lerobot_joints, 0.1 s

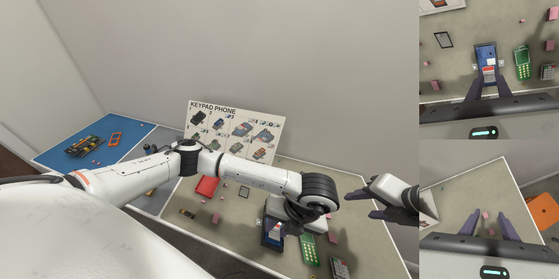R joints 56 56 -57 115 -125 87 73, 515 -276 141, 41 -3 -91, -35 -93 -13, 54. L joints 62 -1 -82 89 -119 97 95, 364 -83 47, 1 0 -100, 15 -99 0, 33. Torso joints 379. Base. Head 29 43. Camera 143 40 571, 64 35 -68, 48 -88 0
{"right_j1.pos": 55.6, "right_j2.pos": 56.0, "right_j3.pos": -56.5, "right_j4.pos": 114.9, "right_j5.pos": -125.5, "right_j6.pos": 86.9, "right_j7.pos": 72.7, "right_grip.pos": 43, "left_j1.pos": 62.1, "left_j2.pos": -1.2, "left_j3.pos": -82.1, "left_j4.pos": 88.8, "left_j5.pos": -118.7, "left_j6.pos": 96.9, "left_j7.pos": 94.6, "left_grip.pos": 26, "t1.pos": 378.6, "forward.pos": 0.0, "left.pos": 0.0, "turn_left.pos": 0.0, "pan.pos": 28.9, "tilt.pos": 42.8}

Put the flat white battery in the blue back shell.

{"right_j1.pos": 55.6, "right_j2.pos": 56.0, "right_j3.pos": -56.5, "right_j4.pos": 114.9, "right_j5.pos": -125.5, "right_j6.pos": 86.9, "right_j7.pos": 72.7, "right_grip.pos": 43, "left_j1.pos": 61.8, "left_j2.pos": -1.2, "left_j3.pos": -82.4, "left_j4.pos": 88.5, "left_j5.pos": -119.0, "left_j6.pos": 96.5, "left_j7.pos": 94.5, "left_grip.pos": 23, "t1.pos": 378.6, "forward.pos": 0.0, "left.pos": 0.0, "turn_left.pos": 0.0, "pan.pos": 28.9, "tilt.pos": 42.8}
